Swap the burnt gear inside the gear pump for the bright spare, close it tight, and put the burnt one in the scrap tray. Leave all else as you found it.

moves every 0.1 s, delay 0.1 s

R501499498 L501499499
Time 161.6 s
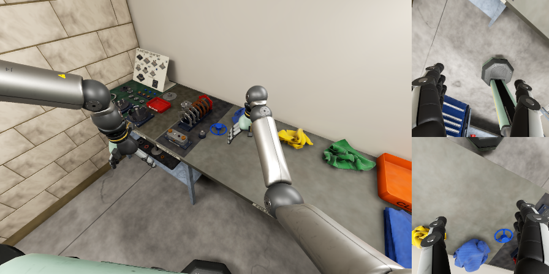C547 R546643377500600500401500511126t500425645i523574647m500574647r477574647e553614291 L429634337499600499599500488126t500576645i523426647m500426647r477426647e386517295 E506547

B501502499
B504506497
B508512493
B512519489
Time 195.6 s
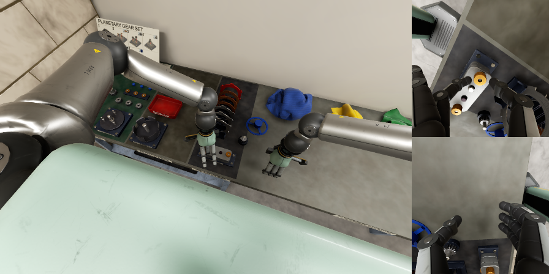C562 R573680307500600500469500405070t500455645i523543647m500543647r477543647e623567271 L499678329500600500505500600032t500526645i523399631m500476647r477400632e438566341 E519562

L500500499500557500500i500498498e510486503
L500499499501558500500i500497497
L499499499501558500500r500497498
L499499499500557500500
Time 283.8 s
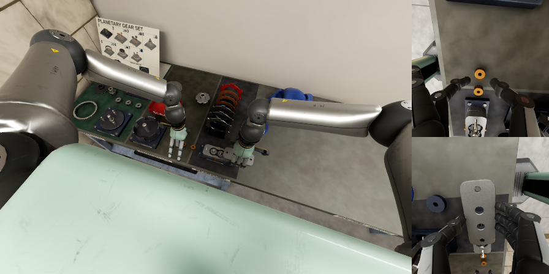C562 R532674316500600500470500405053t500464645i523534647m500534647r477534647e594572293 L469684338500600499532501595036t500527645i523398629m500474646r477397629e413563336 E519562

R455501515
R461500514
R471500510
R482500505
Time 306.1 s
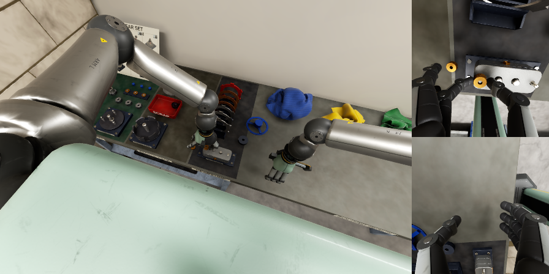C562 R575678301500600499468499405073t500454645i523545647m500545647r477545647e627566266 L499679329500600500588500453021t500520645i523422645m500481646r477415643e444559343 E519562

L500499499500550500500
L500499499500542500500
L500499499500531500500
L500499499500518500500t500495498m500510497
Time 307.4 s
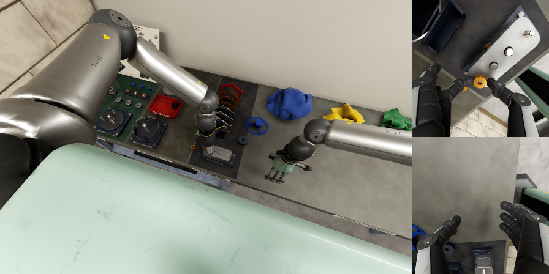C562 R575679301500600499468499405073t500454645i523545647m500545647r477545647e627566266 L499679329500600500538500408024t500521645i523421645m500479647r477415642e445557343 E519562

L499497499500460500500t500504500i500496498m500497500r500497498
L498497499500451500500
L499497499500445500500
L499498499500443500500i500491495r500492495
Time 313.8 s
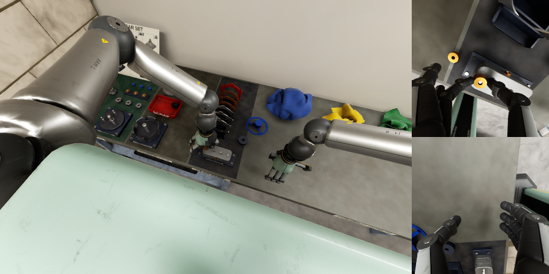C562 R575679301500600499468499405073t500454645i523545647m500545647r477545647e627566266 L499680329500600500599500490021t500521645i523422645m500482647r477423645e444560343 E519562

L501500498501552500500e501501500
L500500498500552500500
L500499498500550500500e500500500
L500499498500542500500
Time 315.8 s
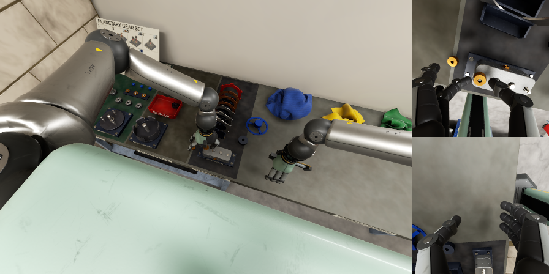C562 R575679301500600499468499405073t500454645i523545647m500545647r477545647e627566266 L499678329500600500600500500031t500525645i523418643m500476646r477419643e437567341 E519562

L499499499500442500500i500488491m500501500r500486490
L500499499500442500500i500490492
L499500499500442500500i500495496r500493495
L499499500500442499500r500496497e496509497
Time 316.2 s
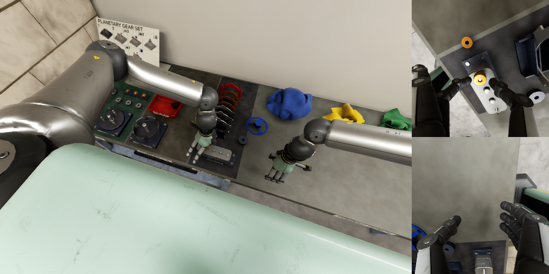C562 R575679301500600499468499405073t500454645i523545647m500545647r477545647e627566266 L499678329500600500566500575032t500525645i523403634m500476647r477402633e435572340 E519562

L499499500500442499500
L499499499500443500500i500497497
L499500499499442500500r500498498
L500500499499441500500e501501500
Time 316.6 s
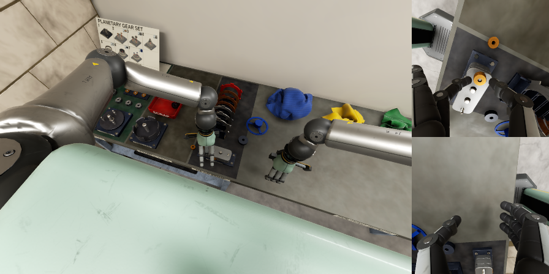C562 R575679301500600499468499405073t500454645i523545647m500545647r477545647e627566266 L499678329500600500486500599032t500525645i523399631m500476647r477400632e433577338 E519562

L500499499500442500500
L500499499500443499500e501497501
L499501498500443499500e502497501
L499501499500442500500r500497497
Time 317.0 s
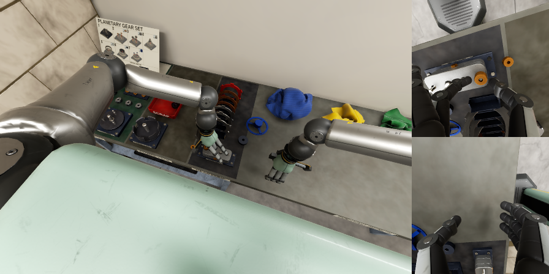C562 R575679301500600499468499405073t500454645i523545647m500545647r477545647e627566266 L499678329500600500416500554032t500525645i523398629m500476647r477400631e432578338 E519562

L499502499499442500500e500506498
L499502499499444499500e500502499
L500502499500453499500
L500502499500465500500
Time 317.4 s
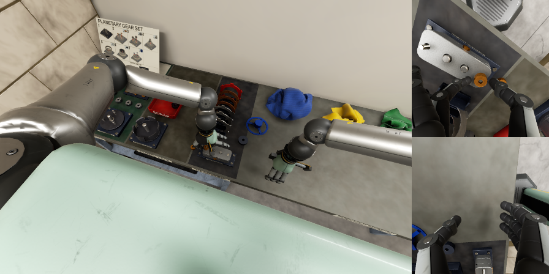C562 R575679301500600499468499405073t500454645i523545647m500545647r477545647e627566266 L499679329500600500407500463032t500525645i523398629m500476647r477400631e432579337 E519562

L499501499500480500500
hold
L499499499
hold
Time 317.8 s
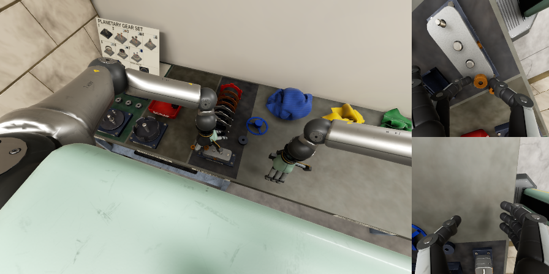C562 R575679301500600499468499405073t500454645i523545647m500545647r477545647e627566266 L499680329500600500419500442032t500525645i523398629m500476647r477400631e432581337 E519562

Lt500499500m500502500r500498498
Lt500496500m500505500
Lm500505500
L499499499500501500500t500496500m500505500
Lt500496500m500505500r500497497
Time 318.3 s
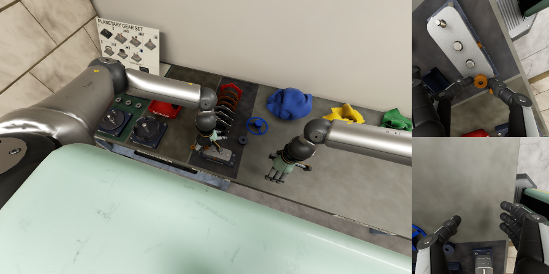C562 R575679301500600499468499405073t500454645i523545647m500545647r477545647e627566266 L499680329500600500418500442024t500522645i523398629m500481647r477401632e431581337 E519562

Lt500501500m500502500
L500499499500501500500t500489496i500502502m500518493r500498498
Lt500478490i500506505m500534482r500501501
L499500499500503500500t500469484m500543471r500504503
L499499499500513500500i500506505m500542472r500506504
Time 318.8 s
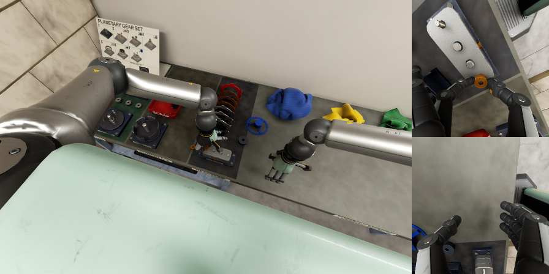C562 R575679301500600499468499405073t500454645i523545647m500545647r477545647e627566266 L499680329500600500418500443020t500521644i523399631m500484646r477402633e432581337 E519562

L499499499501526500500t500470485i500506505m500542472r500506505e504491504
L499499499501539500500i500507505r500507504
L499499499500549500500i500507505r500507504
L500499500500553501500i500507504m500543472r500507504
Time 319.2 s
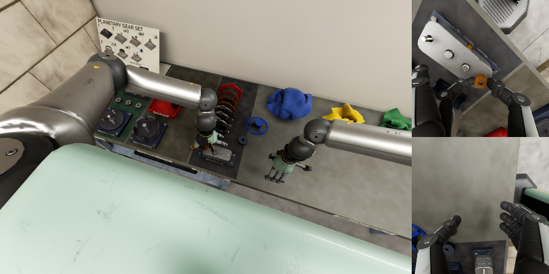C562 R575679301500600499468499405073t500454645i523545647m500545647r477545647e627566266 L499680329500600500403500476018t500519644i523407637m500484646r477409638e433578338 E519562

L500499500501555501500i500506504r500507504
L500499500501555500500i500506503r500507504e507486505
L500499500500554500500i500505503r500506503
L500499500500556500500
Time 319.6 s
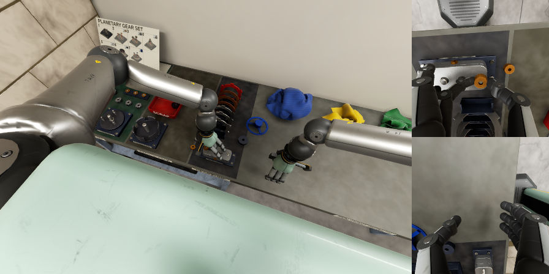C562 R575679301500600499468499405073t500454645i523545647m500545647r477545647e627566266 L499680329500600500415500553018t500519644i523414642m500484646r477417643e435573340 E519562

L500499500501556500500i500503502r500503501
L500499500501556500500e510486504
L500499500501555500500i500501500
L501499500501555500500
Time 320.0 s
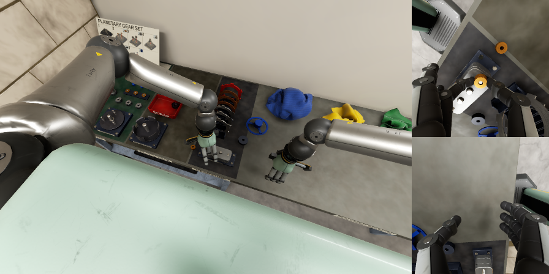C562 R575679301500600499468499405073t500454645i523545647m500545647r477545647e627566266 L499680329500600500493500600018t500519644i523419644m500484646r477422645e439566341 E519562

L501499500501554500500
L501499500501553500500i500502500e512484503
L501499499501550500500
L501499499501539500500i500503501
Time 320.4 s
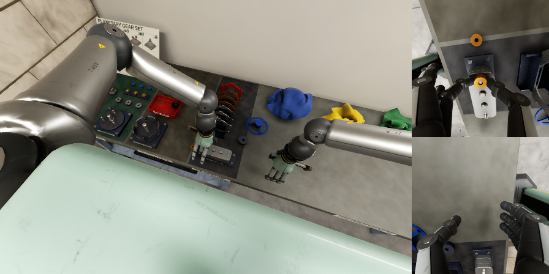C562 R575679301500600499468499405073t500454645i523545647m500545647r477545647e627566266 L499680329500600500559500581018t500519644i523420644m500484646r477422645e442562342 E519562

L501499499500527500500
L501499499500522500500e499502500
L501499499500522499500e497506499
L501499499501521499500
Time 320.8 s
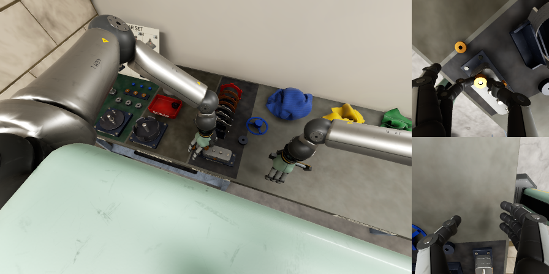C562 R575679301500600499468499405073t500454645i523545647m500545647r477545647e627566266 L498680329499600500591501541018t500519644i523422645m500484646r477422645e443560342 E519562

L501499499501520500500
L501499499500521500500
L501499499500521499500e498501500
L501499499500520499500e495507499
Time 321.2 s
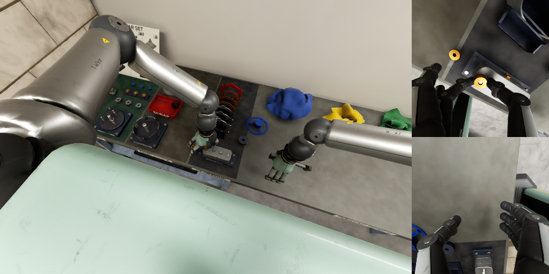C562 R575679301500600499468499405073t500454645i523545647m500545647r477545647e627566266 L498680329499600500599501515018t500519644i523422645m500484646r477422645e444559343 E519562

L501499499500521500500
L501499499501521500500
L501499498501521499500
L501499498500521499500e500499500
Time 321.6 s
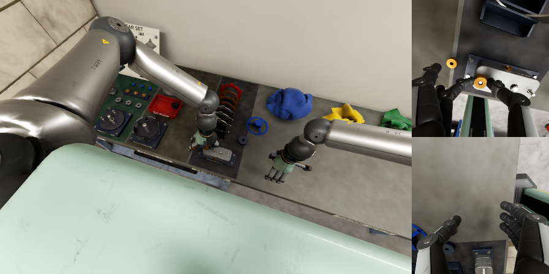C562 R575679301500600499468499405073t500454645i523545647m500545647r477545647e627566266 L499680329499600500599501484018t500519644i523422645m500483646r477422645e444560342 E519562

L501499499500520500500e497507499
L501499499500513500500
L499499499500498500500e501500500
L499499499500495500500e503498500
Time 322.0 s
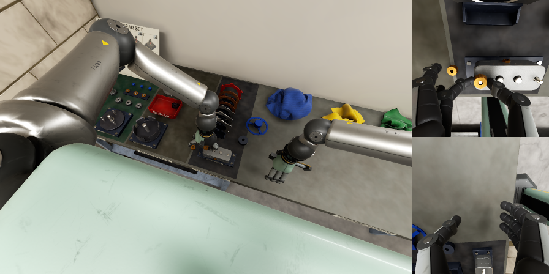C562 R575679301500600499468499405073t500454645i523545647m500545647r477545647e627566266 L499680329499600500592501460018t500519644i523422645m500483646r477422645e444561342 E519562

hold
hold
hold
Lt500475488m500538477
Lt500489496m500518493
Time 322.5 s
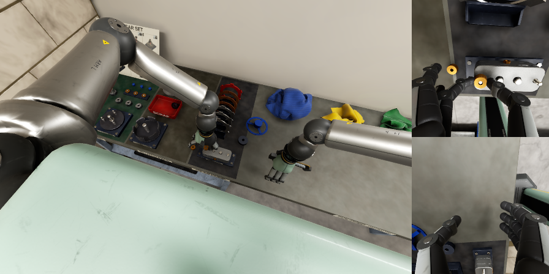C562 R575679301500600499468499405073t500454645i523545647m500545647r477545647e627566266 L498680329499600500593501464020t500520644i523422645m500483646r477422645e444561342 E519562

Lt500501500m500500501
Lm500499500
hold
Lt500501500m500500499
L499499499t500502500m500499500
L499498499t500506500i500494497m500494500r500494497
L499495499t500508500i500485492m500492499r500485492
L499491500t500506501i500483491m500494500r500483490
